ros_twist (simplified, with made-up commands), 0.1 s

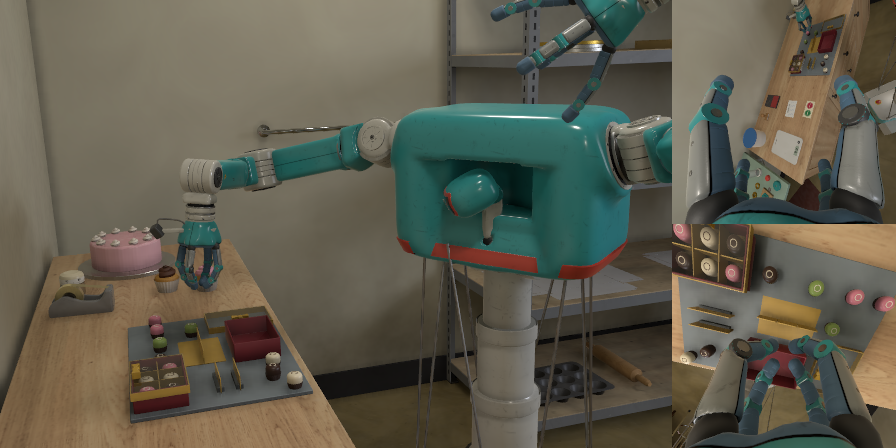R 416 -476 159, 13 -1 -99, -92 -38 -12, 21, tips 0 -17 123, 16 0 123, 0 17 123, -16 0 123. L 497 255 579, 21 -79 -58, -97 -26 1, 126, tips 0 73 123, 73 0 123, 0 -73 123, -73 0 123. Base. Camera 1335 607 601, -76 -60 -23, -61 79 -3

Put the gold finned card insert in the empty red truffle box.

right_twist: {linear: {x: 0.003, y: -0.013, z: -0.139}, angular: {x: 0.03, y: 0.36, z: -0.67}}
right_gripper: {position: 0.021}
right_thumb: {thumb_x: 0.000, thumb_y: 0.000, thumb_z: 0.000}
right_index: {index_x: 0.000, index_y: 0.000, index_z: 0.000}
right_middle: {middle_x: 0.000, middle_y: 0.000, middle_z: 0.000}
right_ring: {ring_x: 0.000, ring_y: 0.000, ring_z: 0.000}
left_twist: {linear: {x: 0.000, y: 0.000, z: 0.000}, angular: {x: 0.00, y: 0.00, z: 0.00}}
left_gripper: {position: 0.126}
left_thumb: {thumb_x: 0.000, thumb_y: 0.000, thumb_z: 0.000}
left_index: {index_x: 0.000, index_y: 0.000, index_z: 0.000}
left_middle: {middle_x: 0.000, middle_y: 0.000, middle_z: 0.000}
left_ring: {ring_x: 0.000, ring_y: 0.000, ring_z: 0.000}
cmd_vel: {linear: {x: 0.000, y: 0.000}, angular: {z: 0.00}}
